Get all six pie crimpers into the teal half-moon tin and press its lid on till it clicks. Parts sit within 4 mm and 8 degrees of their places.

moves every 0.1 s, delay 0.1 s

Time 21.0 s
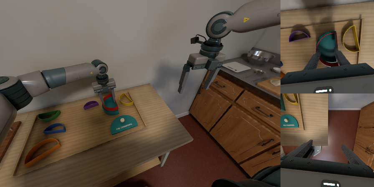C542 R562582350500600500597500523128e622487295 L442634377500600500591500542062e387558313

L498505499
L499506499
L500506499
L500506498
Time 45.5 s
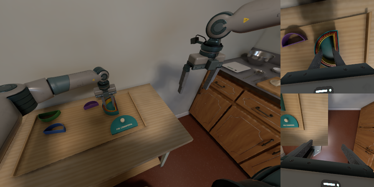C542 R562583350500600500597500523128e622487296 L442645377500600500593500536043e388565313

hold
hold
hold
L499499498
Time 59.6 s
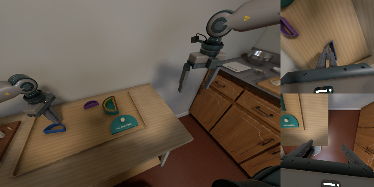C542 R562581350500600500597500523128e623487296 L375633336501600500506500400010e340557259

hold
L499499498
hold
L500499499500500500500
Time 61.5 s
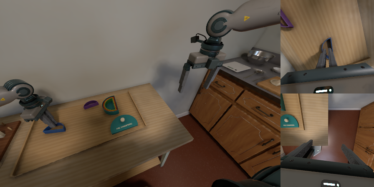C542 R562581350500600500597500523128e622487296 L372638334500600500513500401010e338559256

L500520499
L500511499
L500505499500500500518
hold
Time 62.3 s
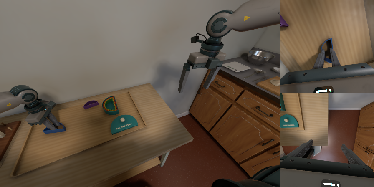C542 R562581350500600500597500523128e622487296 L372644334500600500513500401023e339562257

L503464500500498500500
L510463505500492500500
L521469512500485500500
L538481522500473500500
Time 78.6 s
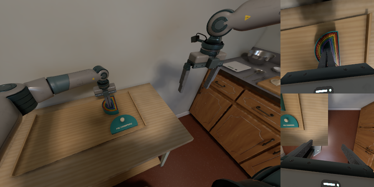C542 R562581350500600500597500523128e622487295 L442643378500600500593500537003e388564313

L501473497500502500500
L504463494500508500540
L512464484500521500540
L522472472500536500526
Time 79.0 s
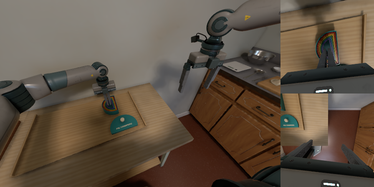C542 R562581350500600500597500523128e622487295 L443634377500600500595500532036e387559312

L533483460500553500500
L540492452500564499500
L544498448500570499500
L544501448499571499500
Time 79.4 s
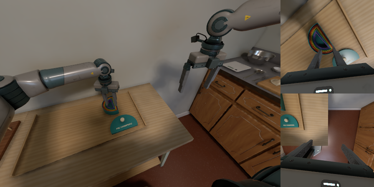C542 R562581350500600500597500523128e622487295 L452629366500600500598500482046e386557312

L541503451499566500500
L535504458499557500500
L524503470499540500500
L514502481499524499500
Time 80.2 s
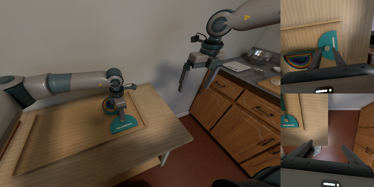C542 R562581350500600500597500523128e622487295 L470630346500600500539500408046e391558315

hold
hold
hold
L499506499e500502500
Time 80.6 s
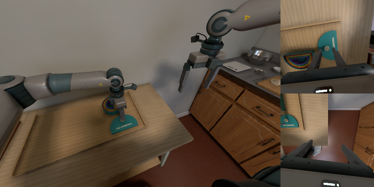C542 R562581350500600500597500523128e622487295 L470630346500600500539500408046e391558315

L499514499e500505500
L499523498e501512500
L499527498
L499525499
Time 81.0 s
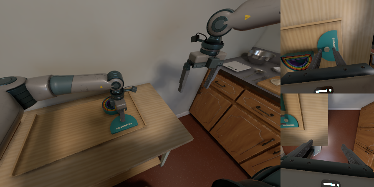C542 R562581350500600500597500523128e622487295 L470635346500600500539500408046e391559315

L499519499
L499511499
L500505498500500500460
L500501499500500500460
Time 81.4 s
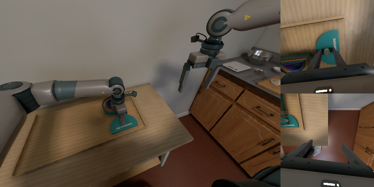C542 R562581350500600500597500523128e622487295 L470642346500600500539500408042e391564315

L500500499500500500460
L499499499500500500490
L499499499500500499490
L499495499500500499490
L499488499
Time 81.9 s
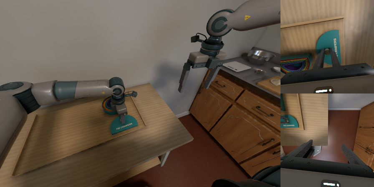C542 R562581350500600500597500523128e622487295 L470642346500600500539500408025e391564314

L499475499
L498463500500498500500
L494462504500490501500
L489468511500481500500
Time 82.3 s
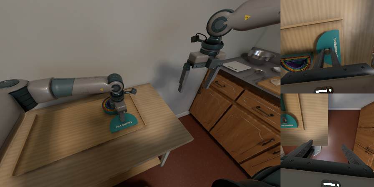C542 R562581350500600500597500523128e622487295 L469634346500600500540500408025e390558314

L479481520500466500500
L472490529500454500500
L466496535500445500500
L464499537500441501500
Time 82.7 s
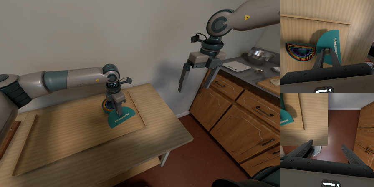C542 R562581350500600500597500523128e622487295 L463628353500600499573499431025e387556313

L463502537501439501500
L464504537501440501500e495501497
L466506534501444501500
L470507530501451500500
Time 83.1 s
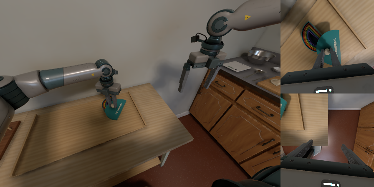C542 R562581350500600500597500523128e622487295 L451629366500600499600500494025e385557312

L478506522501464500500
L486504513501477500500
hold
hold
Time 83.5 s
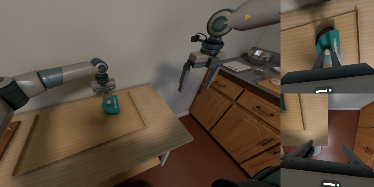C542 R562581350500600500597500523128e622487295 L444631373500600500594500534025e385558311

L499499499500499500500
hold
hold
hold
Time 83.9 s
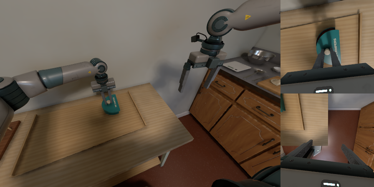C542 R562581350500600500597500523128e622487295 L443631374500600500593500536025e385558312

hold
L499499500
L497500501
L496500502
L495501503
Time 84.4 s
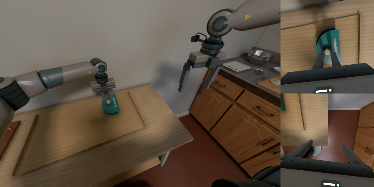C542 R562581350500600500597500523128e622487295 L443631374500600500593500536025e385558312

L495500503
L494501503
L495500503
L495501503
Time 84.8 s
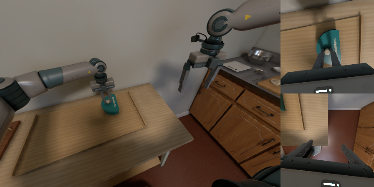C542 R562581350500600500597500523128e622487295 L441632376500600500593500536025e385558312

L496502503
L497503501
L498505500
L499505499
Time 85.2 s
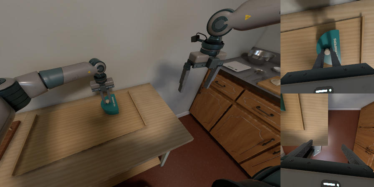C542 R562581350500600500597500523128e622487295 L441633377500600500593500536025e386559312

L499506499
L499506499
L500505499
hold
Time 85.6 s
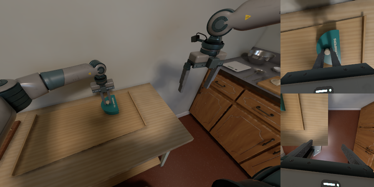C542 R562581350500600500597500523128e622487295 L440635377500600500593500536025e386560312

L499499498
hold
hold
hold
hold
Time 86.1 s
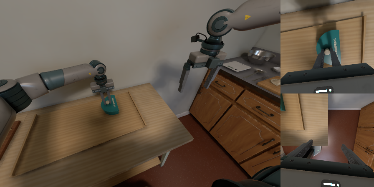C542 R562581350500600500597500523128e622487295 L440635377500600500593500536025e385560312

hold
L500500499
L500503499
L500506499
L499509499
L499511499
L499514498
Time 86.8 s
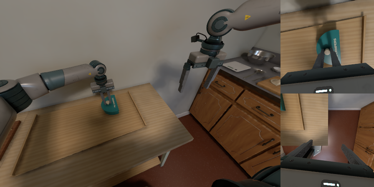C542 R562581350500600500597500523128e622487296 L440635377501600500593499536025e386560312

L499516498
L499519498
L499521498
L499521498
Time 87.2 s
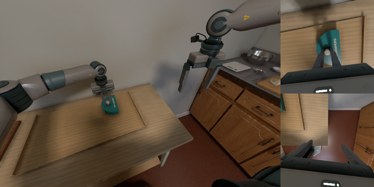C542 R561581350500600500597500523128e622487296 L440637378500600500593500536025e386562313

L499519498
hold
hold
L499500499
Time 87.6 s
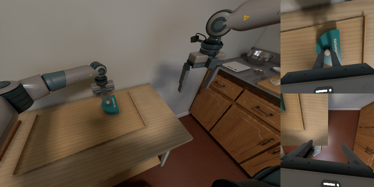C542 R561581351500600500597500523128e621487297 L440637378500600500593500536025e386562313

L499499498
hold
L499500498500500500512
hold
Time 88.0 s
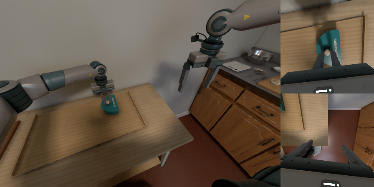C542 R562581350500600500597500523128e622487295 L440636377500600500593500536025e386561312

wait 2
L500499498
L500496498
L500490498500500500534
L499474497
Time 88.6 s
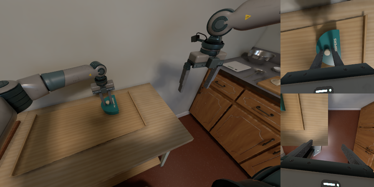C542 R562581350500600500597500523128e622487295 L440636377500600500593500536037e386561312

L499457495
L499441487
L499435479
L499441468
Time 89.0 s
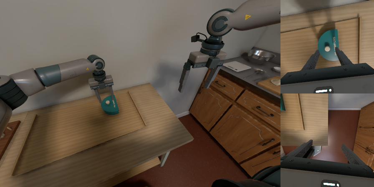C542 R562581350500600500597500523128e622487295 L440625375500600500593500536070e384555311

L499453462
L498471466
L499484476
L499494487
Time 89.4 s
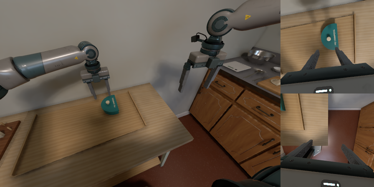C542 R562581350500600500597500523128e622487295 L440607364500600501593500536070e377545306

hold
hold
hold
hold
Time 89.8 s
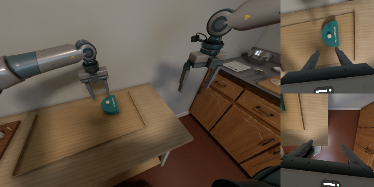C542 R562581350500600500597500523128e622487295 L440606362500600500593500536070e377545305

hold
hold
hold
hold
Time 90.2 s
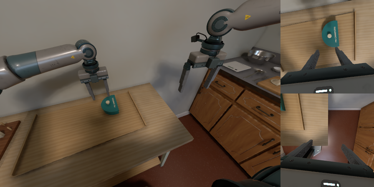C542 R562581350500600500597500523128e622487295 L440606362500600500593500536070e377545306

hold
hold
hold
hold
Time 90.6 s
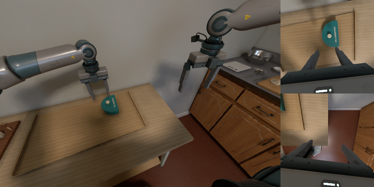C542 R562581350500600500597500523128e622487295 L440606362500600500593500536070e377545306

done
